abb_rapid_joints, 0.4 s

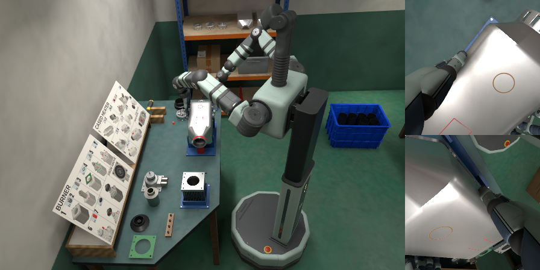R joints 117 28 33 106 -3 -17 148, 506 -32 1007, 60 72 -35, -66 21 -72, 26, tips 47 87 63, 23 121 81, 4 129 85, -15 122 81. L joints 113 -8 22 60 9 -66 43, 518 0 1009, -69 -44 -57, -47 -32 82, 25, tips 47 -87 63, 23 -121 81, 3 -129 86, -16 -121 82. Torso joints 820. Base. Camera -349 1053 2060, 46 -57 -68, -81 -58 -7
T_ROB_R: MoveAbsJ [116.5,27.9,32.9,106.0,-3.5,-16.7,148.4], vmax, fine, tool0;
T_ROB_R: g_MoveTo 25.7;
T_ROB_R: Set_thumb [46.5,86.7,62.7];
T_ROB_R: Set_index [22.9,120.8,80.6];
T_ROB_R: Set_middle [3.5,129.2,85.0];
T_ROB_R: Set_ring [-15.0,121.7,81.4];
T_ROB_L: MoveAbsJ [112.6,-8.4,21.8,59.7,8.9,-65.6,43.4], vmax, fine, tool0;
T_ROB_L: g_MoveTo 25.1;
T_ROB_L: Set_thumb [46.9,-86.9,63.0];
T_ROB_L: Set_index [22.6,-120.8,81.1];
T_ROB_L: Set_middle [3.1,-128.5,85.8];
T_ROB_L: Set_ring [-15.6,-121.3,81.9];
Set_torso [820.4];
Set_base [0.0,0.0,0.0];

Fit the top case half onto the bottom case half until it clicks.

T_ROB_R: MoveAbsJ [115.5,28.0,33.4,105.6,-4.9,-14.8,147.5], vmax, fine, tool0;
T_ROB_R: g_MoveTo 24.9;
T_ROB_R: Set_thumb [44.8,84.8,67.0];
T_ROB_R: Set_index [21.4,117.7,84.7];
T_ROB_R: Set_middle [3.1,126.1,89.1];
T_ROB_R: Set_ring [-15.0,121.6,81.5];
T_ROB_L: MoveAbsJ [112.1,-8.1,22.8,60.2,8.3,-65.7,43.5], vmax, fine, tool0;
T_ROB_L: g_MoveTo 10.0;
T_ROB_L: Set_thumb [46.7,-87.0,63.0];
T_ROB_L: Set_index [22.6,-113.6,87.7];
T_ROB_L: Set_middle [5.2,-124.8,89.7];
T_ROB_L: Set_ring [-12.4,-112.6,90.7];
Set_base [-0.2,0.0,0.0];
